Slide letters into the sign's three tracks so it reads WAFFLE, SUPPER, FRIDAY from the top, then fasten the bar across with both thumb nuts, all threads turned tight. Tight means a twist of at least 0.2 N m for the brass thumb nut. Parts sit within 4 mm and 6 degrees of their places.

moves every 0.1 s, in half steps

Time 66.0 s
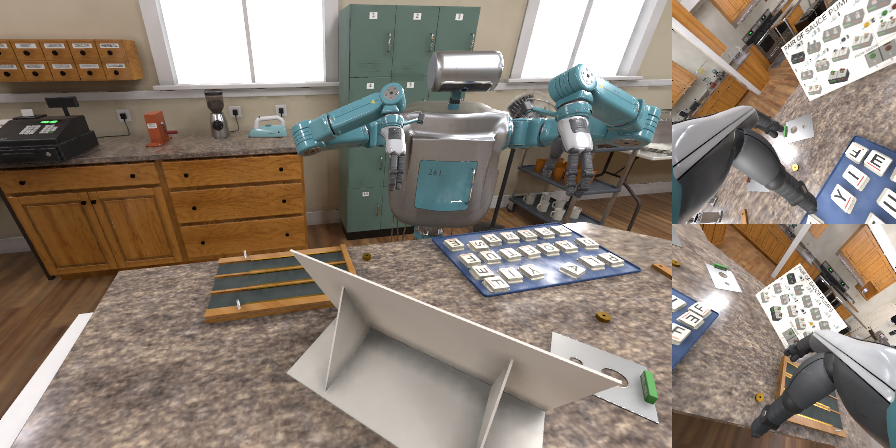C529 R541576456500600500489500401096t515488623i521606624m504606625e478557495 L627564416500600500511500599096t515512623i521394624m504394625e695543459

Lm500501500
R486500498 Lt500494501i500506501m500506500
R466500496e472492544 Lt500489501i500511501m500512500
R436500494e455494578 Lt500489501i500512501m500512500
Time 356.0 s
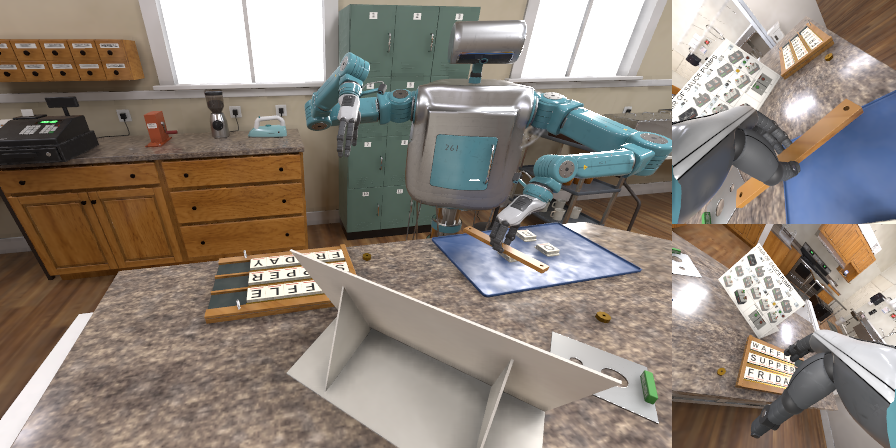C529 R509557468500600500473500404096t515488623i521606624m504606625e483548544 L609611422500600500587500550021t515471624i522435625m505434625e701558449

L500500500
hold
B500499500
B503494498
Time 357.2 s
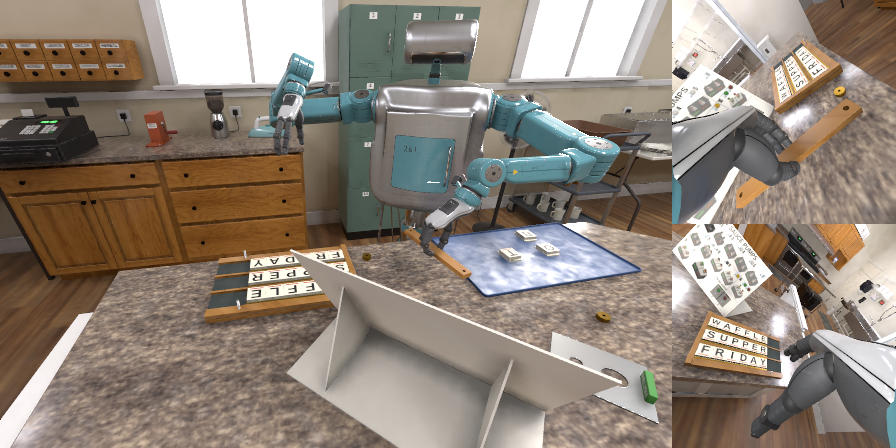C529 R468557473500600500465500406096t515488623i521606624m504606625e445548552 L563611418500600500591500541021t515471624i522435625m505434625e653558437

B525447479
B522452482
B519459484
B515468487
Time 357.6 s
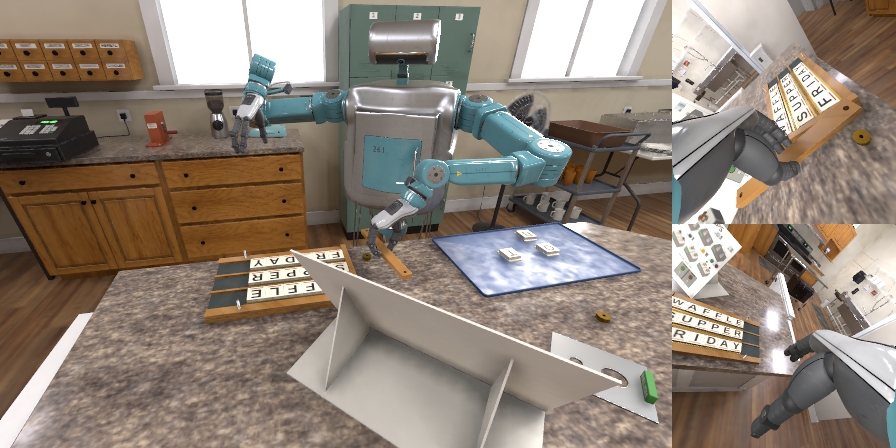C529 R438557478500600500459500409096t515488623i521606624m504606625e422548559 L530611418500600500593500536021t515471624i522435625m505434625e623558431

B511479491
B505490496
B503495498
B508492496
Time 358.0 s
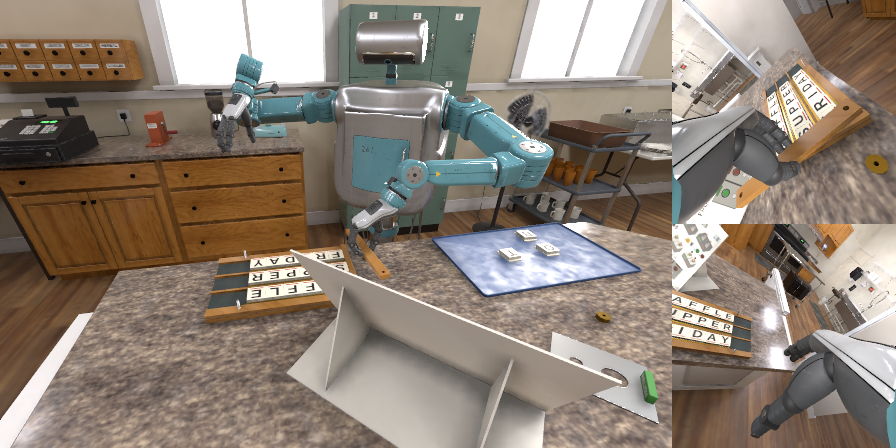C529 R428557481500600500457500410096t515488623i521606624m504606625e415548561 L518611419500600500594500533021t515471624i522435625m505434625e613558430

B517483491
Lt503484495i499512496 B526473486
B533465483
B538459480
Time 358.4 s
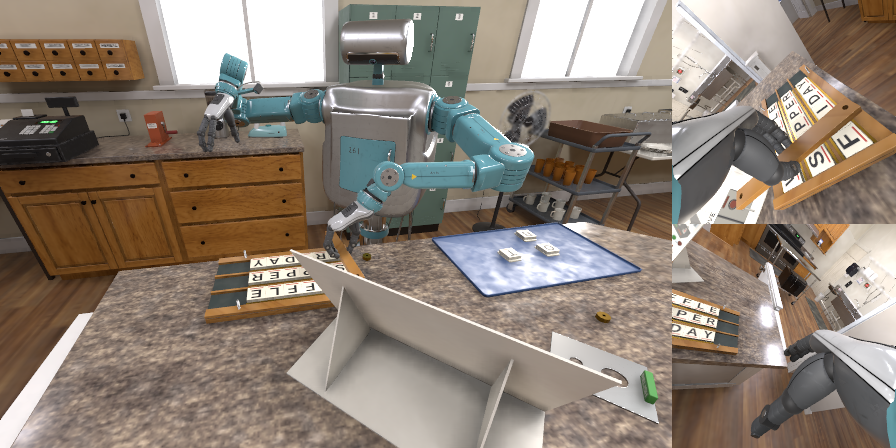C529 R412557481500600500454500411096t515488623i521606624m504606625e402548561 L499611415500600500595500530021t516471624i521435625m505435625e595558423

B541456478
B543455477
B543455478
B541457479
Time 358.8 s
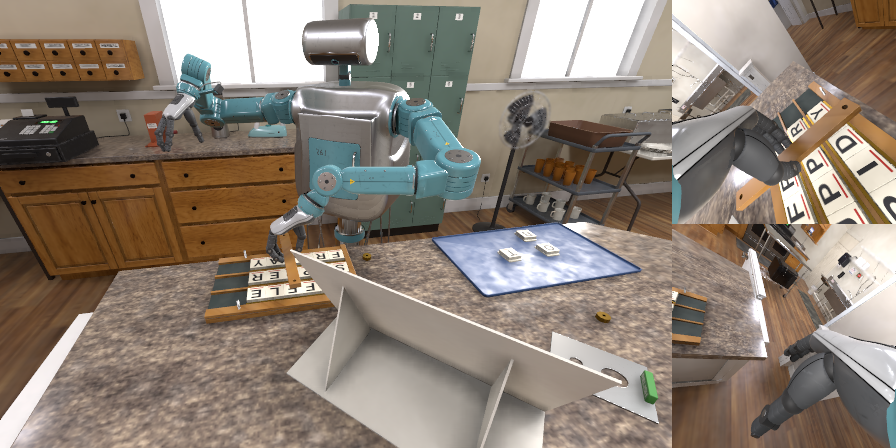C529 R381557483500600500448500415096t515488623i521606624m504606625e378548564 L464611411500600500597500523021t516471624i521435625m505435625e561558412

B537460480
B531466483
B525473486
B517482490
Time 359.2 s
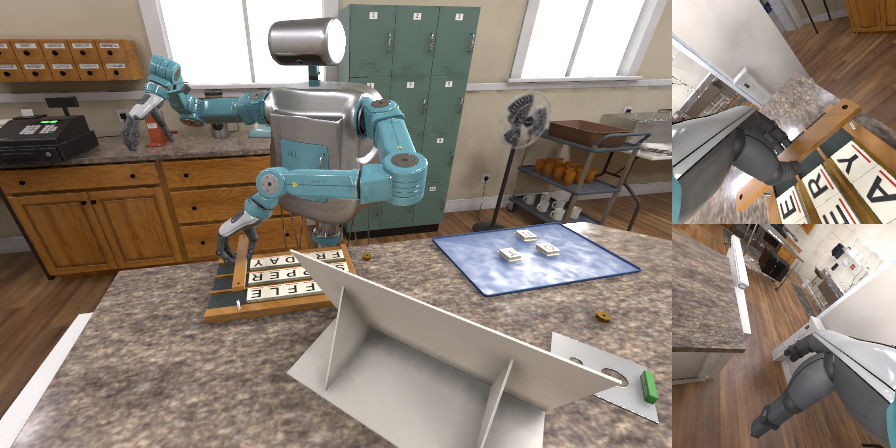C529 R360558486500600500444500417096t515488623i521606624m504606625e359548567 L439611410500600500598500518021t516471624i521435625m505435625e533558405

B509491495
hold
hold
hold
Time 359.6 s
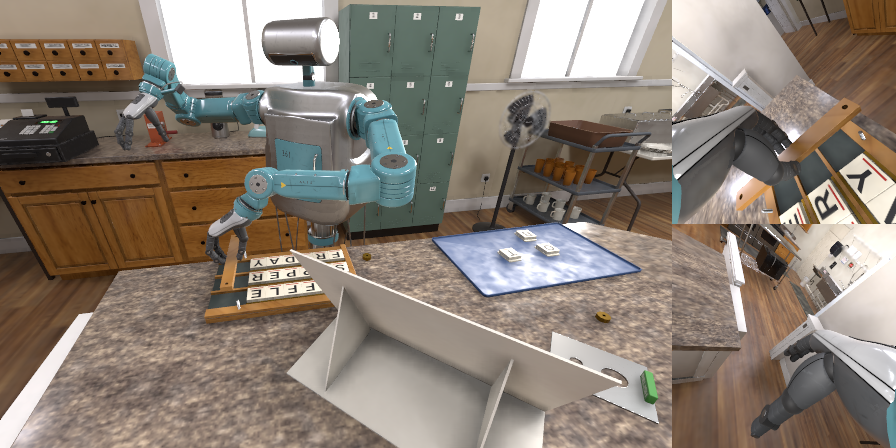C529 R355557486500600500442500418096t515488623i521606624m504606625e356548567 L433611410500600500599500517021t516471624i521435625m505435625e529558404

hold
hold
hold
hold
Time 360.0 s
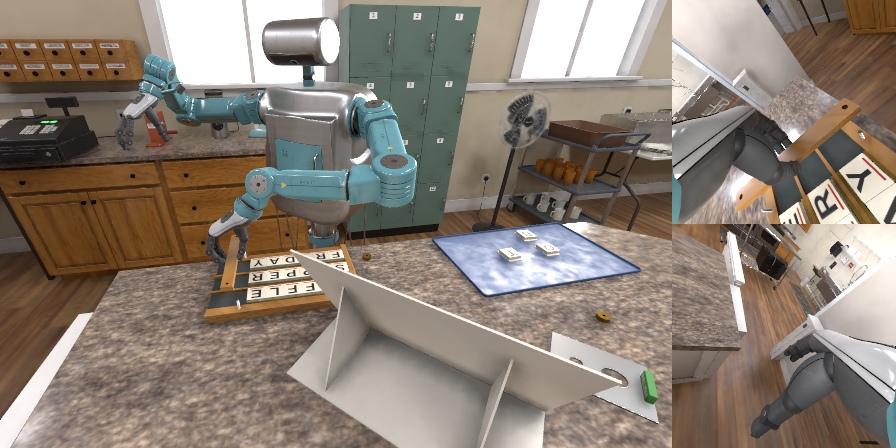C529 R355557486500600500442500418096t515488623i521606624m504606625e357548567 L433611410500600500599500517021t516471624i521435625m505435625e529558404

L508510501
L515522505
L521526506
L517522505
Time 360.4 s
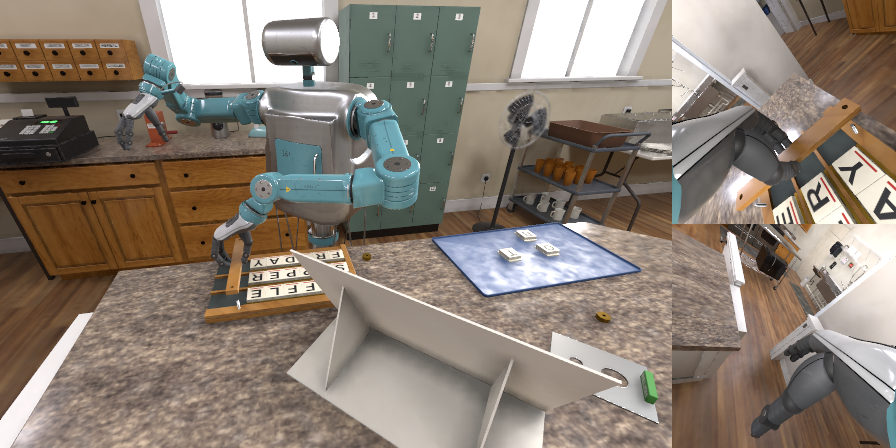C529 R355557486500600500442500418096t515488623i521606624m504606625e356548567 L436614410500600500599500517021t516471624i521435625m505435625e532560405

L510514504t501483495
hold
hold
hold
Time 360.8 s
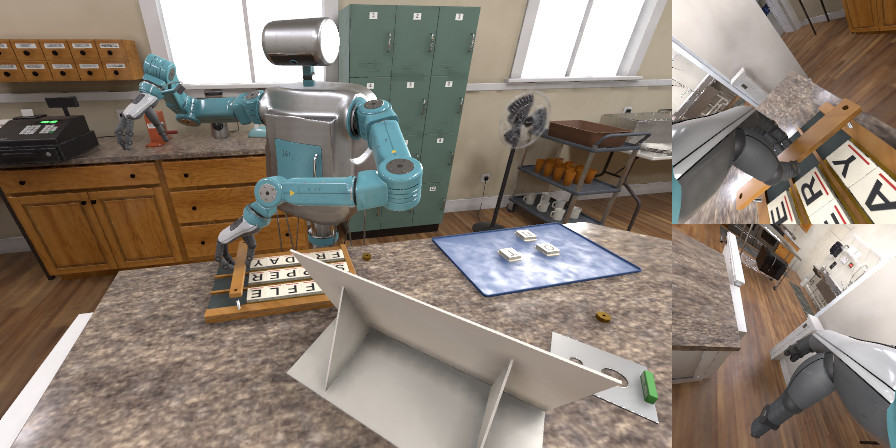C529 R355557486500600500442500418096t515488623i521606624m504606625e356548567 L437616411500600500599500517021t516471624i521435625m505435625e533561405

hold
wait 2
L501498494
L502500488
L502506490502500500500
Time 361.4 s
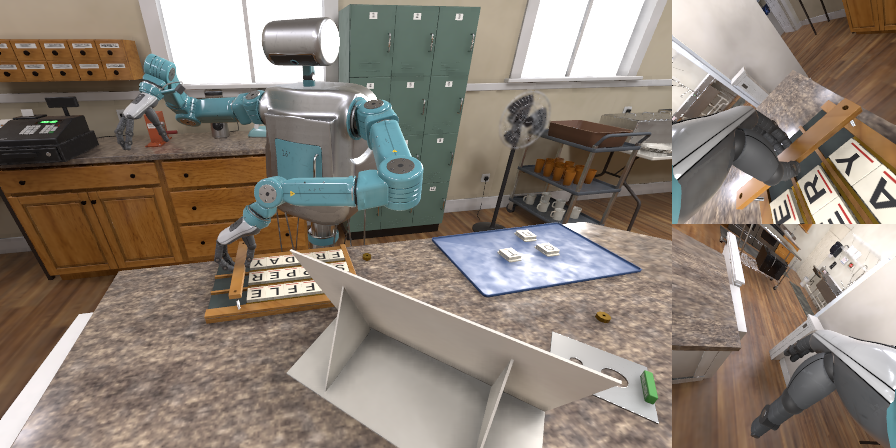C529 R355557486500600500442500418096t515488623i521606624m504606625e356548567 L438616409500600500599500517021t516471624i521435625m505435625e533560405

L501516496
L500518500
L500514502
L499508504
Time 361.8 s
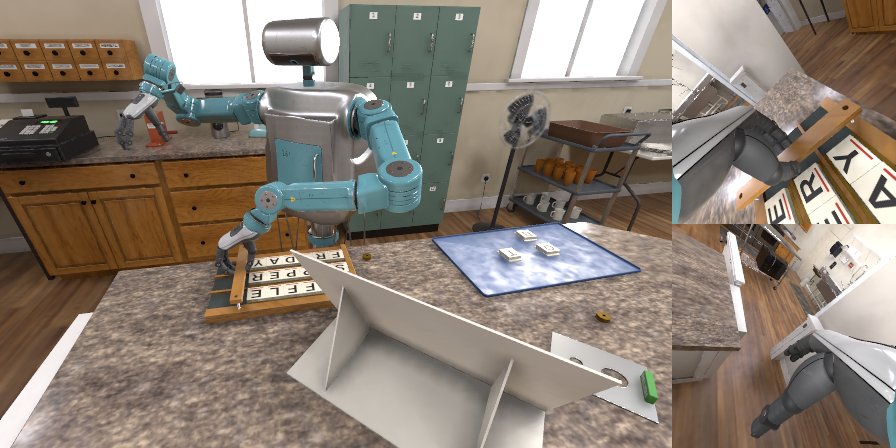C529 R355557486500600500442500418096t515488623i521606624m504606625e356548567 L438619409500600501599500517021t516471624i521435625m505435625e533562406

L499504504
L500500498
L501500494
L497500495
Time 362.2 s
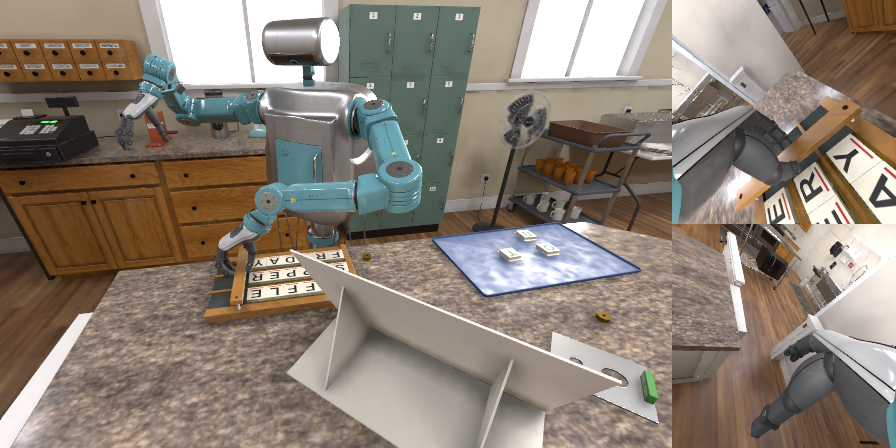C529 R355557486500600500442500418096t515488623i521606624m504606625e356548567 L438620409500600501599500517021t516471624i521435625m505435625e533562406

L496500499
L502500502
L506502503
L500502500
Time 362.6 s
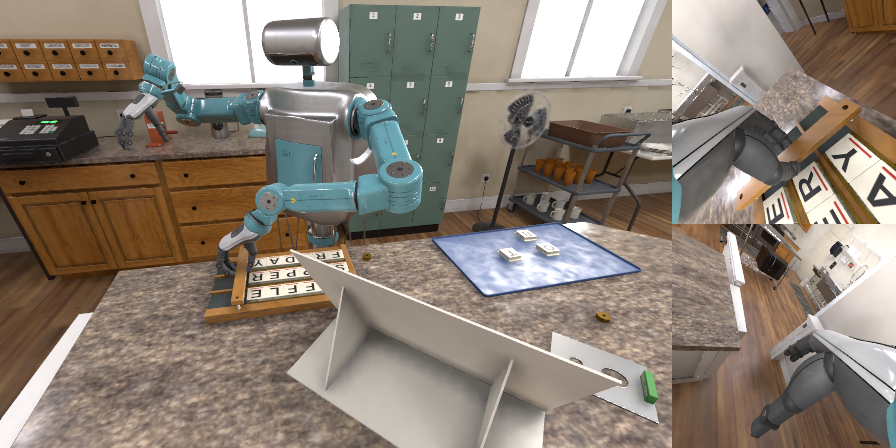C529 R355557486500600500442500418096t515488623i521606624m504606625e356548567 L438620409500600501599500517021t516471624i521436625m505435625e534562406

L494502499
L496502499
L500504500
hold
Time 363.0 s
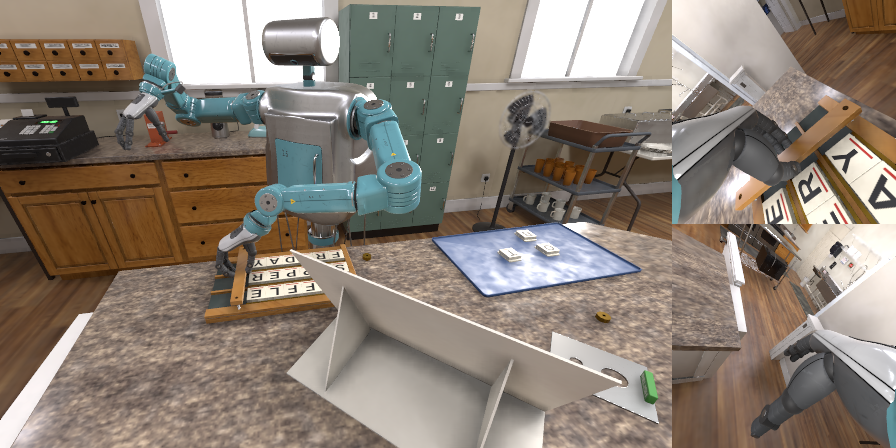C529 R355557486500600500442500418096t515488623i521606624m504606625e356548567 L437620409500600501599500517021t516471624i521436625m505435625e533563406

hold
hold
L500506500
L500512500
L500514500
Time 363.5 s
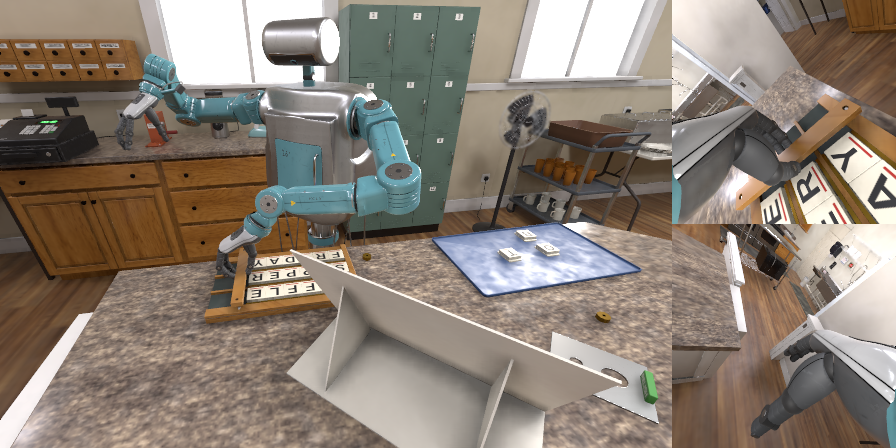C529 R355557486500600500442500418096t515488623i521606624m504606625e356548567 L437622409500600501599500517021t516471624i521436625m505435625e533563406

L500510500
L500508500
L500506500t501487496i499509497m500503499
Lt500495499i500503499m500501500
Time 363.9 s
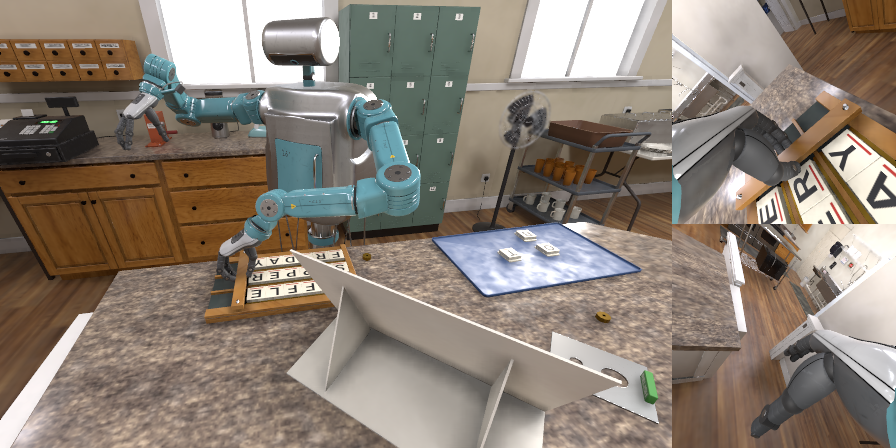C529 R355557486500600500442500418096t515488623i521606624m504606625e356548567 L437624409500600501599500517021t516471624i521436625m505435625e533564406

Lt500501500i500499500m500499500
Lt500501500i500499500m500499500
Lt500502500i500498500m500498500
Lt500502500i500498500m500497500
Lt500504500i500496500m500496500
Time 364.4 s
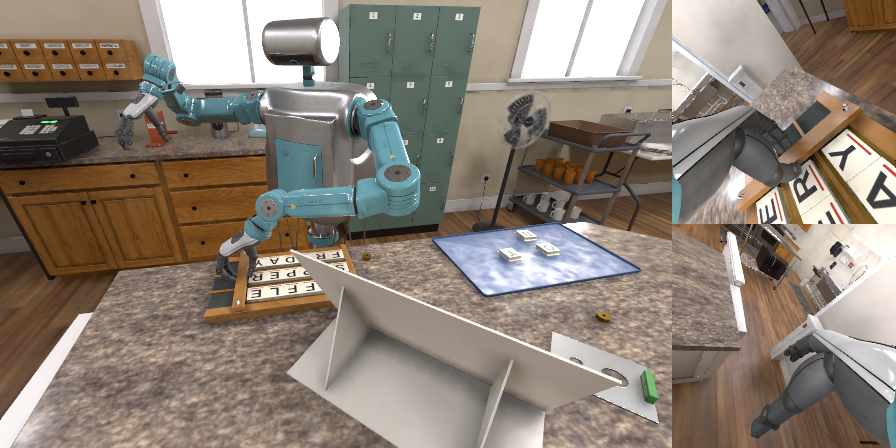C529 R355557486500600500442500418096t515488623i521606624m504606625e356548567 L437624409500600501599500517026t516474624i521433625m504432625e533564406

Lt500504500i500497500m500498500
Lt500504500
hold
L500498500
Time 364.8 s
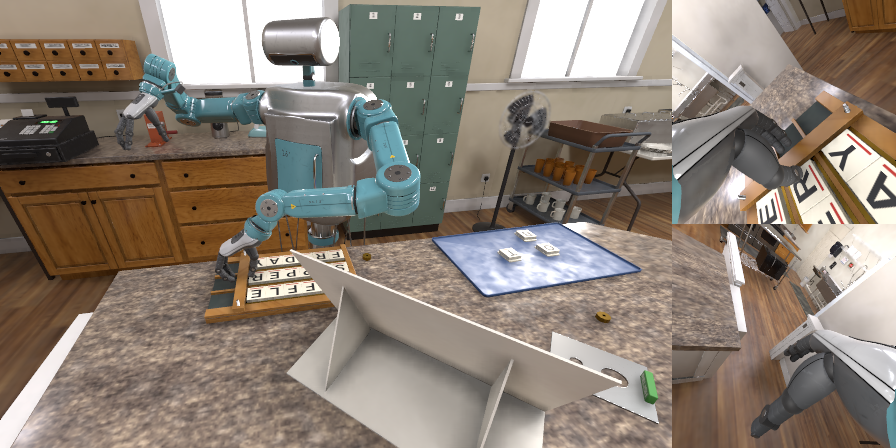C529 R355557486500600500442500418096t515488623i521606624m504606625e356548567 L437624409500600501599500517033t515478624i521430625m504430625e533564406

L500490500
L500480500
L500468500t500499500m500499500
L500460500i500499500
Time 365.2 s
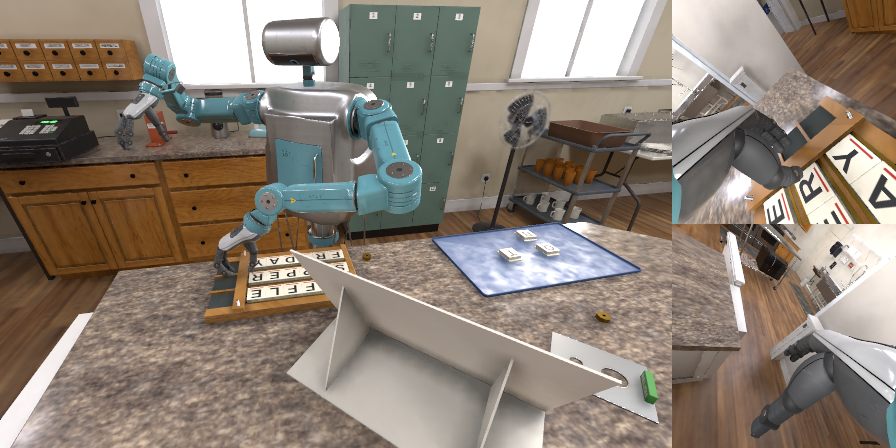C529 R355557486500600500442500418096t515488623i521606624m504606625e356548567 L438619409500600501599500517033t515478624i521430625m504430625e533563406

L500458500
L500464502
L500480500
hold
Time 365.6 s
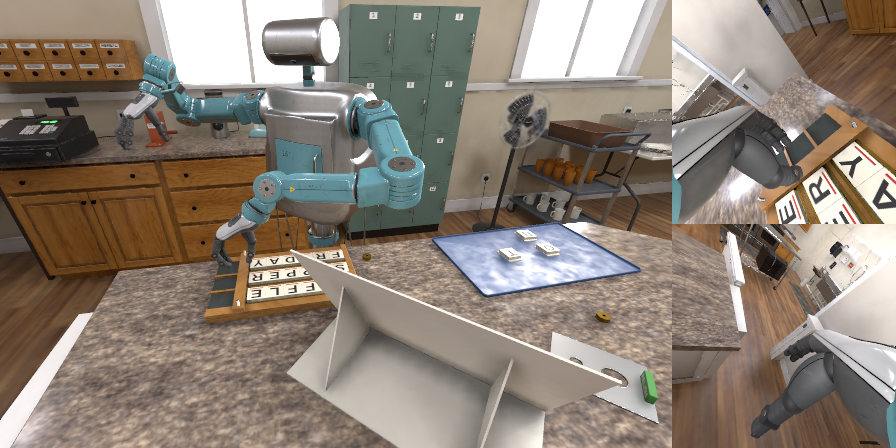C529 R355557486500600500442500418096t515488623i521606624m504606625e356548567 L437613409500600501599500517033t515477624i521429625m504429625e534560405

hold
L500500500
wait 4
L502500500
Le502492498
hold
hold
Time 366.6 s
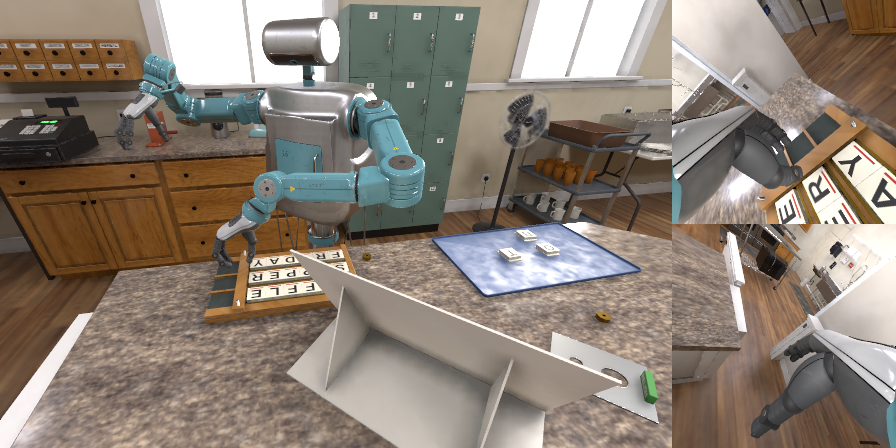C529 R355557486500600500442500418096t515488623i521606624m504606625e356548567 L438612409500600501599500517033t515477624i521429625m504429625e534559405

hold
Lt500501501i500498501
Lt500509502i499490502m500508496
Lt500520501i497478501m501524477
Lt500528499i495474499m501524462
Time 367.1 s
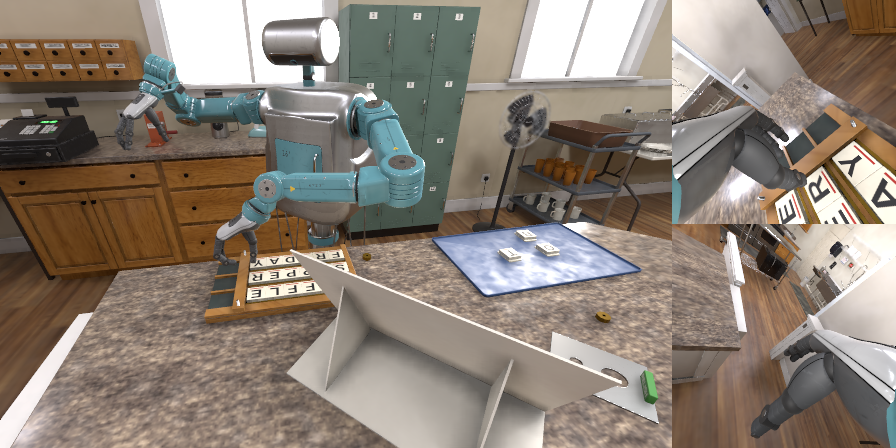C529 R355557486500600500442500418096t515488623i521606624m504606625e356548567 L438613409500600501599500517042t515487626i520417627m503441617e534559405

Lt500526497i495477496m503514462
Lm501503476
Lm500501489
Lm500501494
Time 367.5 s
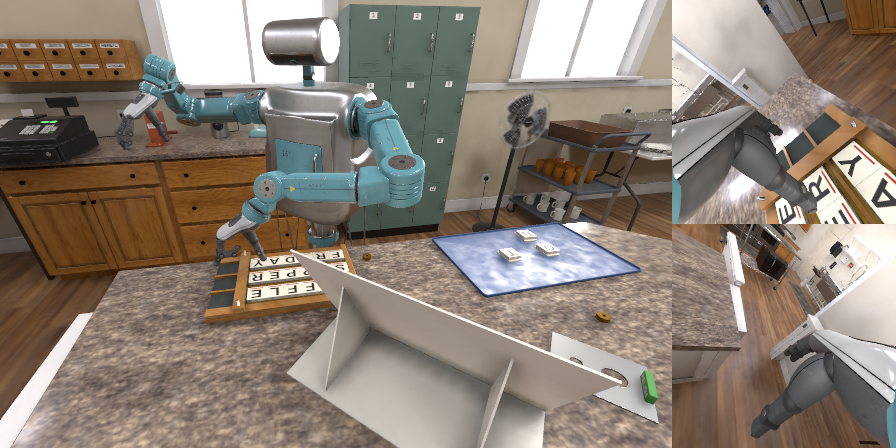C529 R355557486500600500442500418096t515488623i521606624m504606625e356548567 L438612409500600501599500517070t515512623i515398625m506456577e534559405

hold
hold
hold
hold
Le502512502
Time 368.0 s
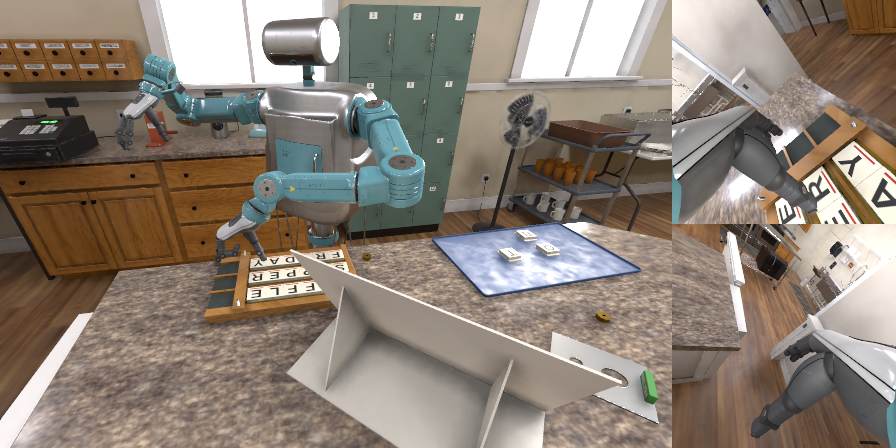C529 R355557486500600500442500418096t515488623i521606624m504606625e356548567 L438612409500600501599500517070t515512623i515398625m506456574e534559405

Le503534509
Le501552516
Le499556520
Le496556522
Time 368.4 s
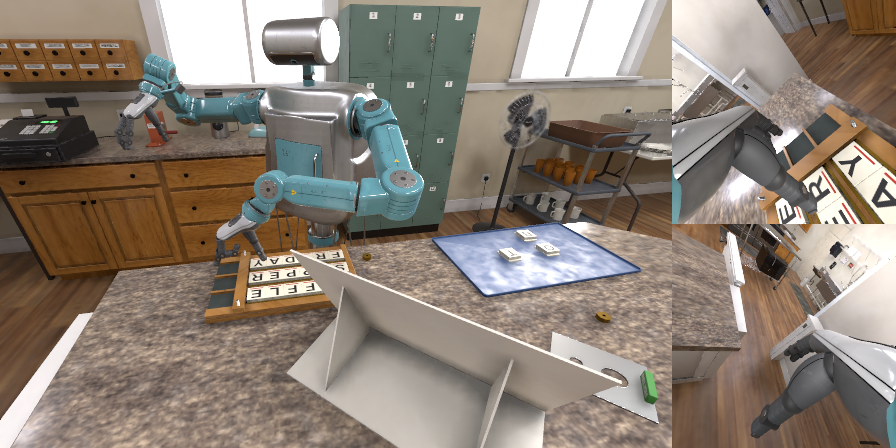C529 R355557486500600500442500418096t515488623i521606624m504606625e357547567 L438612409500600501599500517070t515512623i515398625m506456574e534568408

Le494558523
Le490558527
Le487556530
Le483554532
